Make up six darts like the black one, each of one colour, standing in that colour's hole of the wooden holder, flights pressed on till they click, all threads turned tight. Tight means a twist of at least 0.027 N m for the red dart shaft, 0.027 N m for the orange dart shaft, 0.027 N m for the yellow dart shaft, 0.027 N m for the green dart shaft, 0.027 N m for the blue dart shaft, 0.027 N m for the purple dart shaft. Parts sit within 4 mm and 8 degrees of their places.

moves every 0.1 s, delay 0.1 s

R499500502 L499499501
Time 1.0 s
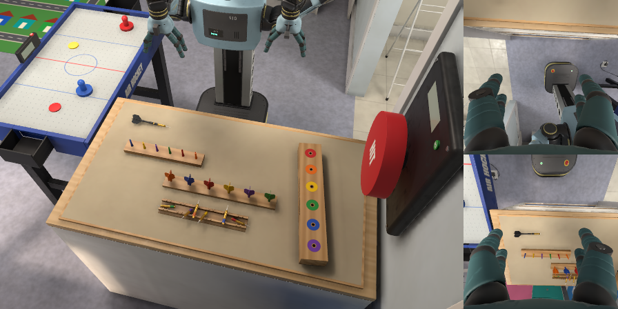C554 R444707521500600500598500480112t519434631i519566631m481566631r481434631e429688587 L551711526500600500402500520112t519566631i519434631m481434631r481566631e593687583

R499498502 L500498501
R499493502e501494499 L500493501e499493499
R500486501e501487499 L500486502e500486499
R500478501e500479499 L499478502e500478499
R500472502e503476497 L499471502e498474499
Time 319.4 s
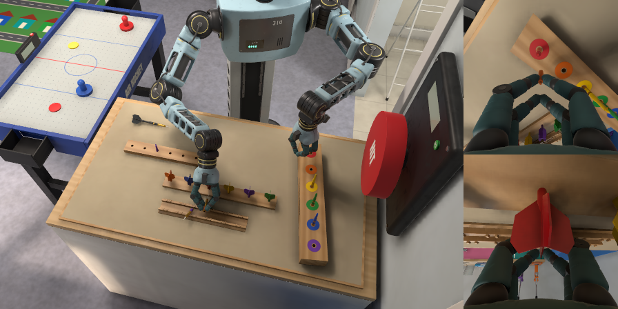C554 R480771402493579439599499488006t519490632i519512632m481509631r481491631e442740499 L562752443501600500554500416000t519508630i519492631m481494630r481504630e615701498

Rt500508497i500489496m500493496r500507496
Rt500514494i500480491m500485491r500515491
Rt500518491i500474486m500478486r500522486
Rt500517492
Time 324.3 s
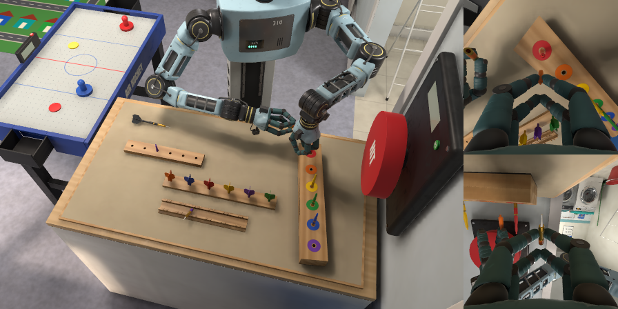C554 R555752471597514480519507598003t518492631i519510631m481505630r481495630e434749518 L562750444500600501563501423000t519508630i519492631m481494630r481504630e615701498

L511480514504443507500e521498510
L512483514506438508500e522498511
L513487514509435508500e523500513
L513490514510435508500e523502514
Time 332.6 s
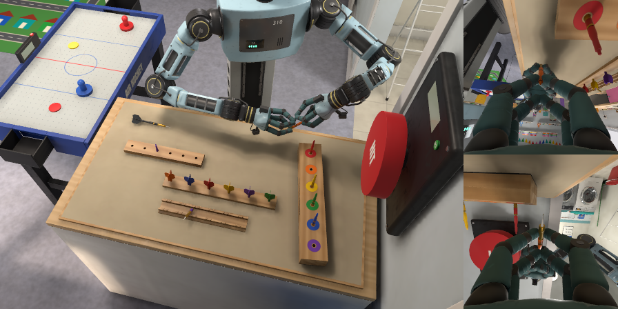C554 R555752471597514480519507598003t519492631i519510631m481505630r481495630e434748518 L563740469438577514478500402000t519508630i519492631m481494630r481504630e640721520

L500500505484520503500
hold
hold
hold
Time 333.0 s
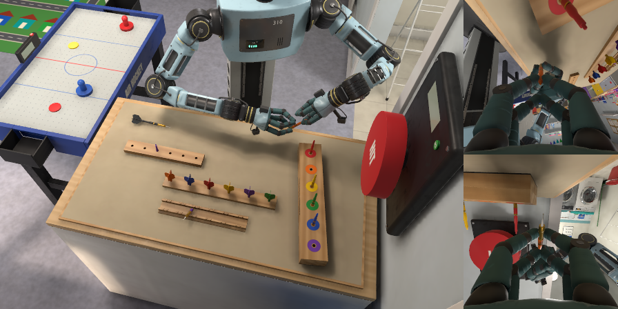C554 R555752471597514480519507598003t519492631i519510631m481505630r481495630e434748518 L563740471438577514455480413000t519508630i519492631m481494630r481504630e641722521

hold
Rt500508497i500486494m500490495r500511495
Rt499500500i500500501m500499500r500499500
Rt500498500i500502500m500502500r500498500
Rt500496500i500504500m500504500r500496500
Rt500494500i500506499m500507500r500493500
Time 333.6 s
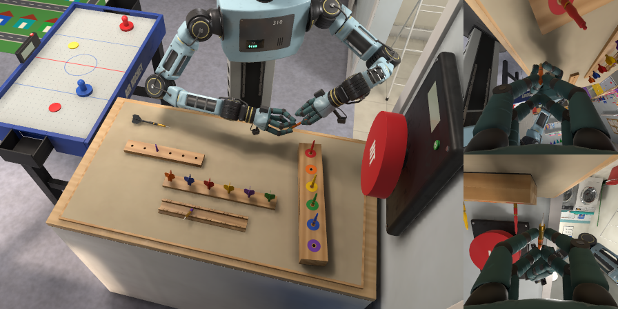C554 R555752471597514480519507598006t519490631i519512632m481507630r481493631e434748518 L563740471438577514455480413000t519508630i519492631m481494630r481504630e641722521

Rt500494500m500507500r500493500
Rt500497500i500502500m500506501
Rr500496501
Ri500499500
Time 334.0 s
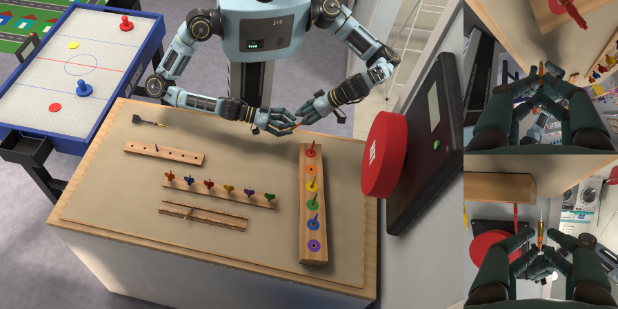C554 R555752471597514480519507598017t519484631i519517631m481513630r481486630e434748518 L563740471438577514455480413000t519508630i519492631m481494630r481504630e640722521

hold
R495499502t499500500m500501500r500499500 L503501501
R488498504 L508504500
R481497504m500501500 L511504498501497499500
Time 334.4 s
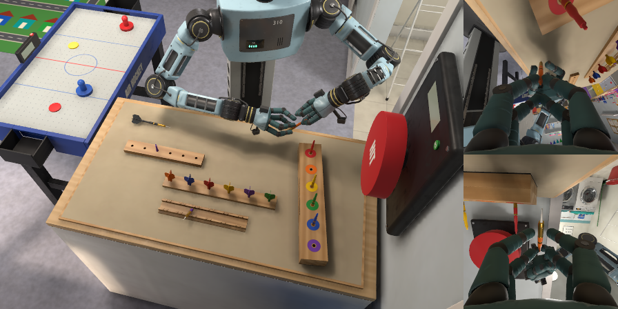C554 R555752471597514480519507598016t519484631i519517631m481515631r481484631e434748518 L563741471438577514455480413000t519508630i519492631m481494630r481504630e641722521

R477497503 L509502496505493498500
R470499501 L505499493511484495500
R460501500 L501495488520473492500e496488488
R455502499 L500493483527462488500
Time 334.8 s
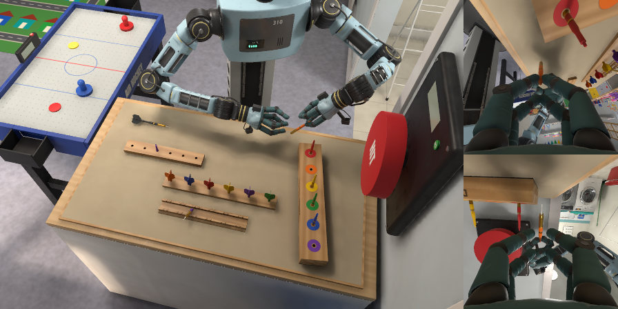C554 R547751472597514480519507598016t518484631i519517631m481516631r481484631e427744521 L567742469439578513462486409000t519508630i519491631m481494630r481504630e641722522

R459501499 L499491480532453486500
R471500499499499499500 L500491478534448485500
L502492478534445485500
R495500500 L504494479533444486500
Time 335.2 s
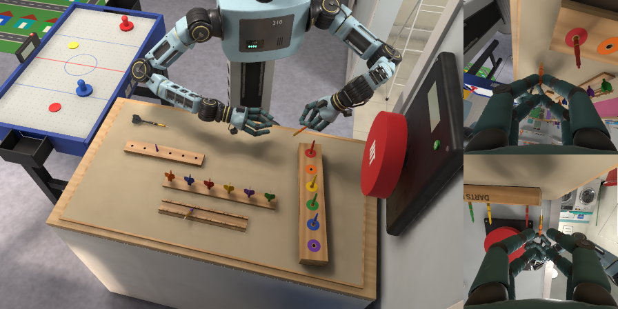C554 R533752471597514480519507598016t518484631i519517631m481516631r481484631e420739530 L567739462445582512511522403000t519508630i519491631m481494630r481504630e638717516

L505496480532443486500
L507497482530442486500e491483487
L507497483529442486500
L509497485528441486500
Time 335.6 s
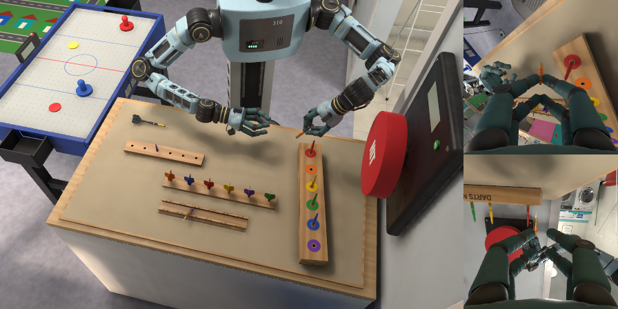C554 R532752471597513481519507598016t518484631i519517631m481516631r481484631e420740531 L568738455452587511571546446000t519508630i519491631m481494630r481504630e634712511

L509497487527440486500
L510497489525439486500
L509497491523439487500
L509497493522438487500e496487495
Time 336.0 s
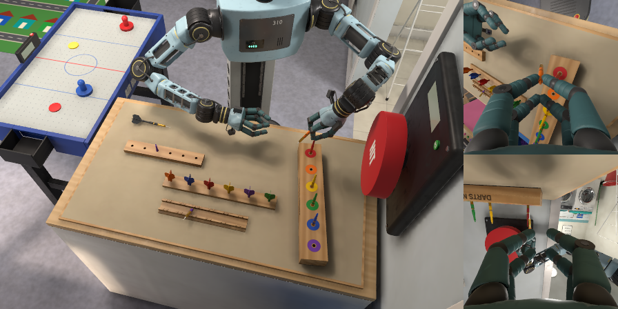C554 R532752471597513481519507598016t518484631i519517631m481516631r481484631e420740531 L571737450461592509591537520000t519508630i519491631m481494630r481504630e632708508

L508496495521438488500e497488497
L507496496519437488500e497488497
L505495498518437489500e497489497
L503496498516436489500
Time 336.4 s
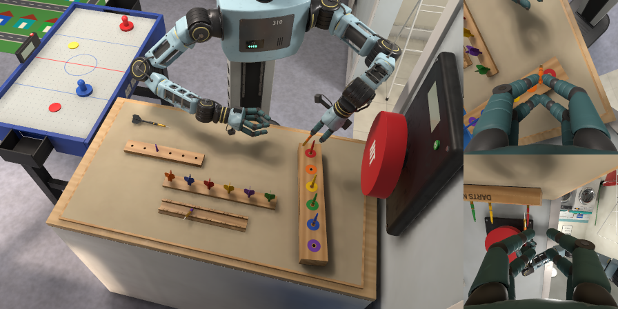C554 R532752471597513481519507598016t518484631i519517631m481516631r481484631e420739531 L574736447469595507555511583000t519508630i519491631m481494630r481504630e631703506

L502495499515436489500
L500495498514435489500
L498495498512435489500
L495496497511434490500e489489494
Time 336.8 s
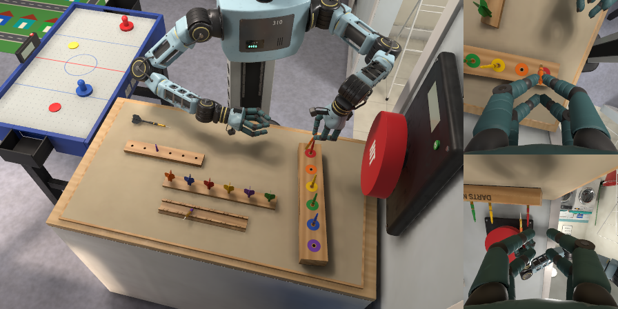C554 R532752471597513481519507598016t518484631i519517631m481516631r481484631e420740531 L575735446478597505483491598000t519508630i519491631m481494630r481504630e629700505

L493497497509434490500
L492497495507434491500
L490498494506434491500
L490499491504434491500
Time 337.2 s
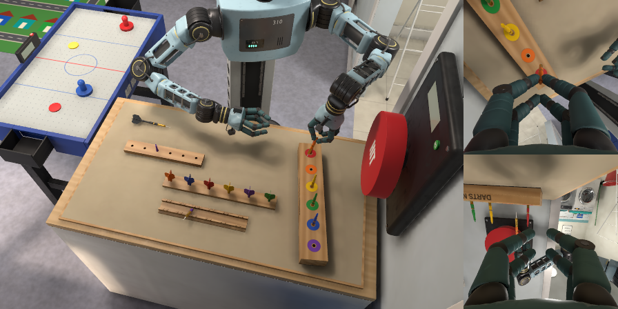C554 R532752471597513481519507598016t518484631i519517631m481516631r481484631e420739531 L574734444487599503418488556000t519508630i519491631m481494630r481504630e625697503

L490501489503434491500e478492489
L490503488501437492500e478493490
L491505488500443493500e479495491
L493506490499455495500e482498492
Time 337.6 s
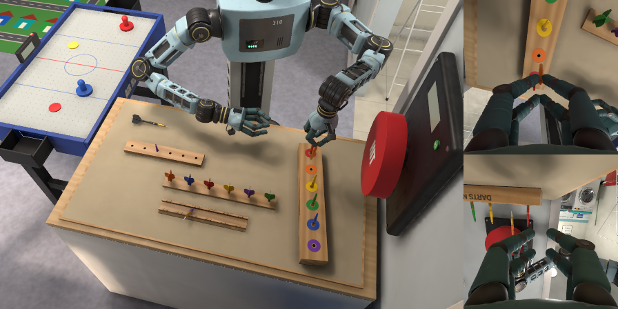C554 R532752471597513480519507598016t518484631i519517631m481516631r481484631e420740531 L570735441496600501402497482000t519508630i519491631m481494630r481504630e618695499

L496506494499470496500
L498506497499484498500
hold
L500501501500498500500
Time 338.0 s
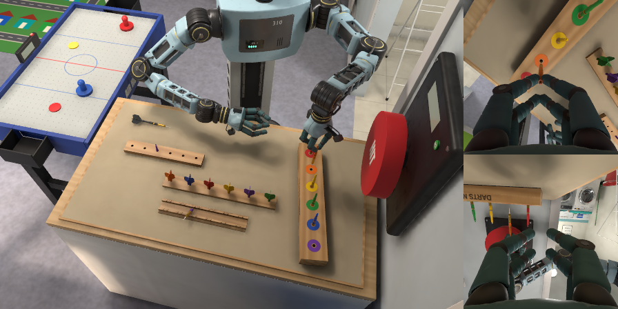C554 R532752471597513481519507598016t518484631i519517631m481516631r481484631e420740531 L568737437502600500418501443000t519508630i519492631m481494630r481504630e614694497

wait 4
L501499501
hold
L502499501
hold
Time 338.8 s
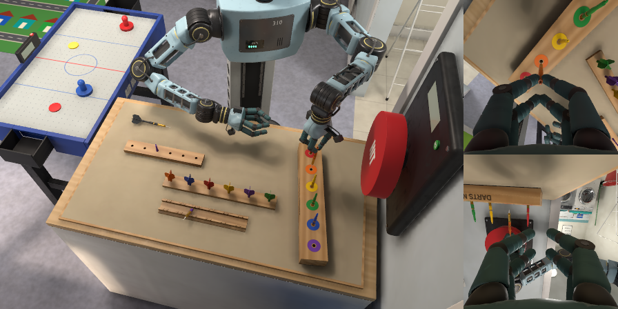C554 R532752471597513481519507598016t518484631i519517631m481516631r481484631e420740531 L568737437502600501419502441000t519508630i519492631m481494630r481504630e613695497

hold
hold
L500501502
L501503501
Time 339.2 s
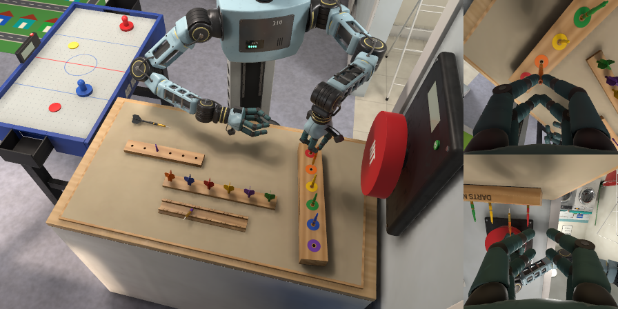C554 R532752471597513481519507598016t518484631i519517631m481516631r481484631e420740531 L568737437502600501419502441000t519508630i519492631m481494630r481504630e614695497

L501507501
L501510501
L501513501
L501514501
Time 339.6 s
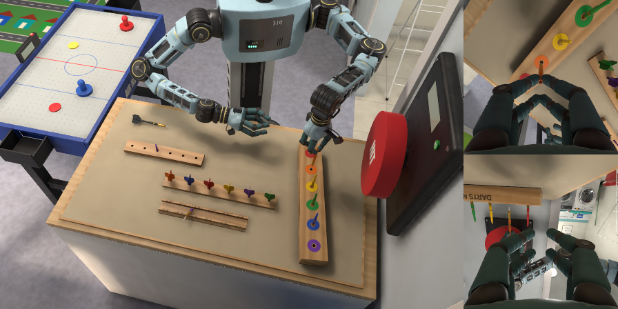C554 R532752471597513481519507598016t518484631i519517631m481516631r481484631e420740531 L569740437502600501419502441000t519508630i519492631m481494630r481504630e614696497

L501512501
L501509501
L501505501
hold
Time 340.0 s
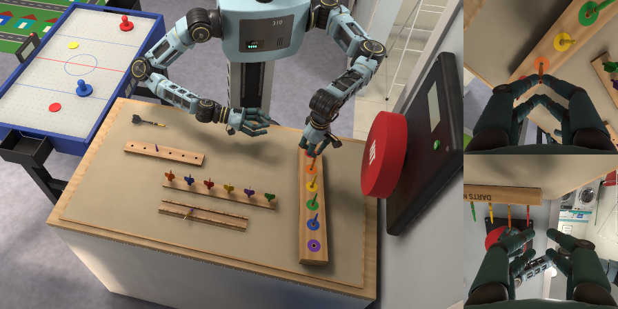C554 R532752471597513481519507598016t518484631i519517631m481516631r481484631e420740531 L569744437502600501419502441000t519508630i519492631m481494630r481504630e614698497

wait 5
L500500501
L499501501
L499502502
L499503502
L500507502
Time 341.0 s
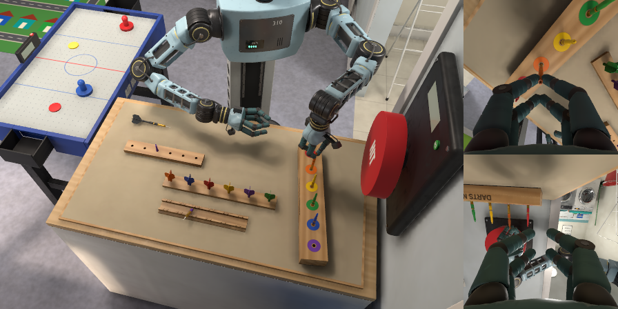C554 R532752471597513481519507598016t518484631i519517631m481516631r481484631e420740531 L568745437502600501419502441000t519508630i519492631m481494630r481504630e614698497

L501510501
L501513501
L501514501499500500500
L500512501
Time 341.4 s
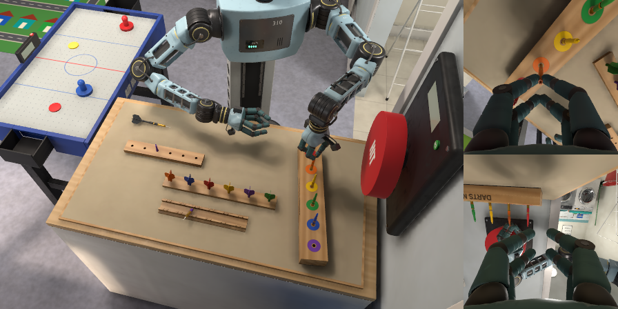C554 R532752471597513481519507598016t518484631i519517631m481516631r481484631e420740531 L568748437501600501419502441000t519508630i519492631m481494630r481504630e614700497

L500508501
hold
hold
hold
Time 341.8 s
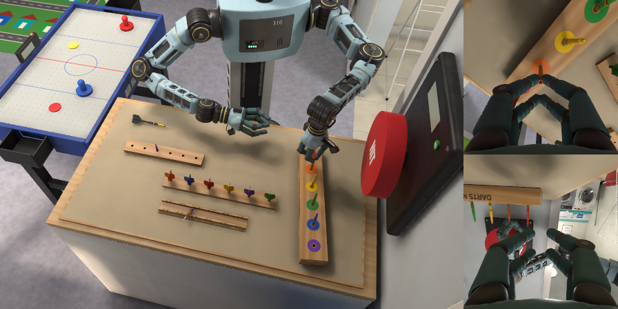C554 R532752471597513481519507598016t518484631i519517631m481516631r481484631e420740531 L568751437502600500419501441000t519508630i519492630m481494630r481504630e615701498

L502502502500511500500
L504502503500525500500
L508502504500545500500e508498503
L510502504501560500500e509498504
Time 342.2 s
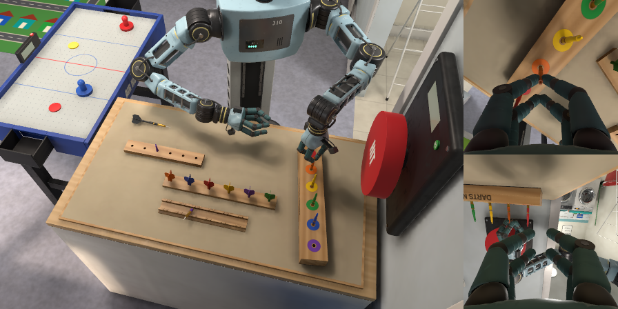C554 R532752471597513481519507598016t518484631i519517631m481516631r481484631e420740531 L569751437502600499413501450000t519508630i519492630m481494630r481504630e615701498

L512502503501569500500e509499504
L512502501501573500500e508498503
L512502498500574500500
L511502495500575500500
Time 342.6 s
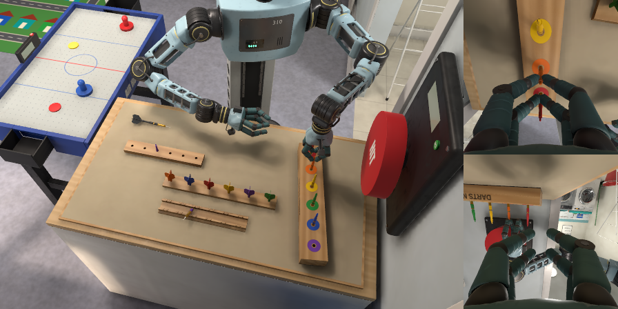C554 R532752471597513481519507598016t518484631i519517631m481516631r481484631e420740531 L572751438501600498402501522000t519508630i519492630m481494630r481504630e618701499

L509502494501575500500
L508502492501575499500
L505502491500575499500e493497496
L503502490500575499500
